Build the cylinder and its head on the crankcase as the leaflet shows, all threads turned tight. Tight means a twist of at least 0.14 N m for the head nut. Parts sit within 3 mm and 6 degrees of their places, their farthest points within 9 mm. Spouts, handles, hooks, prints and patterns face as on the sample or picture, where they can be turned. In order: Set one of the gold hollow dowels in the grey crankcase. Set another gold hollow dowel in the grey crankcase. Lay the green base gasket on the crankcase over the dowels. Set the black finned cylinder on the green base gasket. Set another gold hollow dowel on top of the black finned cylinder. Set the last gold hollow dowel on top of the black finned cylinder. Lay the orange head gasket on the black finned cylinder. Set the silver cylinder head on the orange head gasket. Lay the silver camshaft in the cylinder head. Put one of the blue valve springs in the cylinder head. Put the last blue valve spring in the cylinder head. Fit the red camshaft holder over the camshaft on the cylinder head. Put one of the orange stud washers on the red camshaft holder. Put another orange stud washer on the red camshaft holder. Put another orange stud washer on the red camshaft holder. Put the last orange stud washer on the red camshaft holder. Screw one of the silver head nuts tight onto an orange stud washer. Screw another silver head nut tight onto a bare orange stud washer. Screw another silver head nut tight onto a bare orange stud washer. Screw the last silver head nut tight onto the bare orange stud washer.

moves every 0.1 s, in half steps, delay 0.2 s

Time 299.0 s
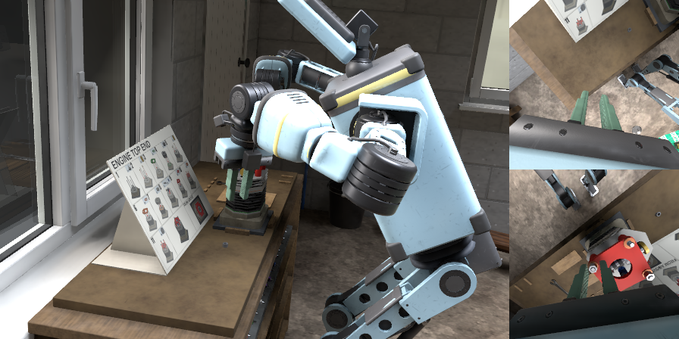C517 R516611648502600501454502411022e533552721 L498601526490598516587501549022e557566465

R500500500501390498500
R500500500499392498500
R500500500498410499500e498510501
R500500500500434500500
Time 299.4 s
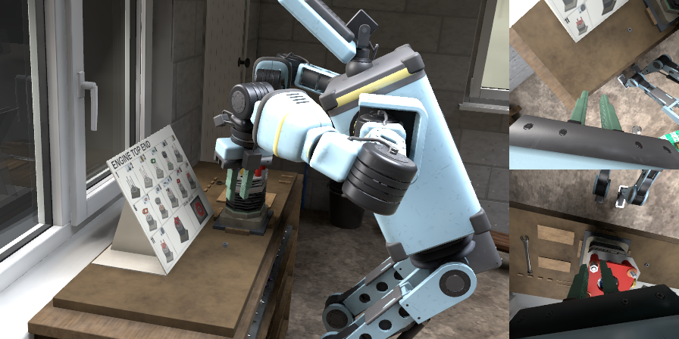C517 R516611648501600502535501406022e533555721 L498601526490598516587501549022e557566465

R500500500500464500500
R500500500500488500500
hold
R500500500500500500478
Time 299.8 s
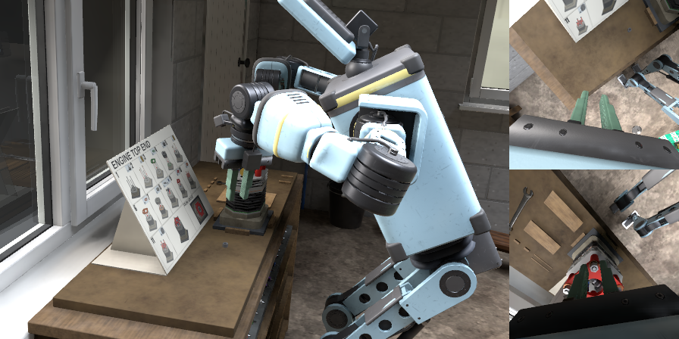C517 R516611647502600501576500436022e532557721 L498601526490598516587501550022e557566465

hold
hold
hold
hold
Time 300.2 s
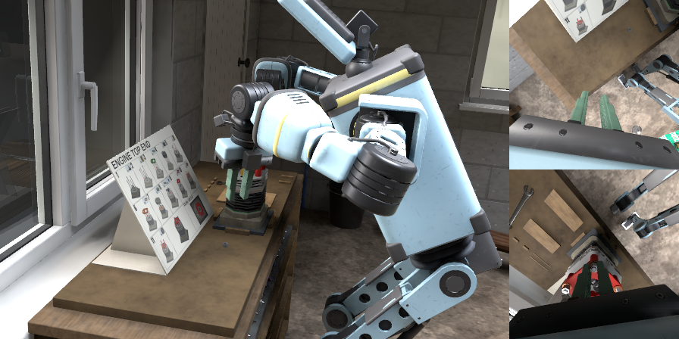C517 R516611647502600501577499436012e532557721 L498601526490598516587501549022e557566465

hold
R500500500500546500500
R499500502502594501500e502486499
R500500500502608501500
R500500500502610501500e502482499
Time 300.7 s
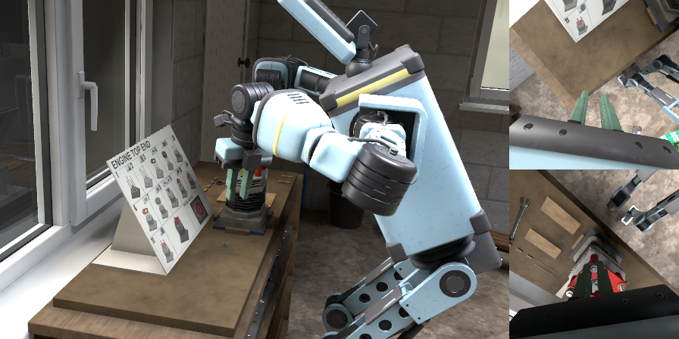C517 R516611647502600501560500420012e532557721 L498601526490598516587501549022e557566465

R500500500501610502500
R500500500501610502500
R501500498502610501500e501484496
R501500498502610501500
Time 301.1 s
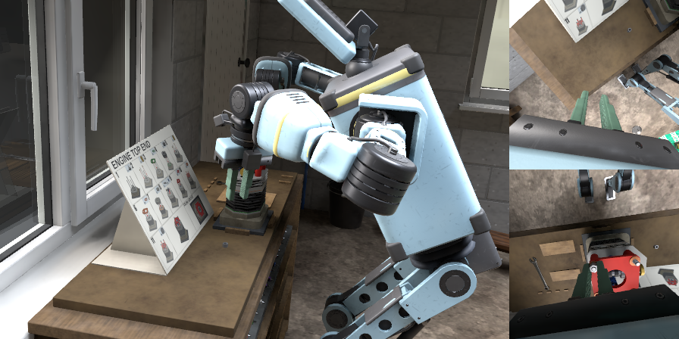C517 R516611648501600501481501402012e533553721 L498601526490598516587501549022e557566465

R499500498502610501500e502480494
R499500498501610502500
R499500498501610502500
R499500496499610502500e503482497
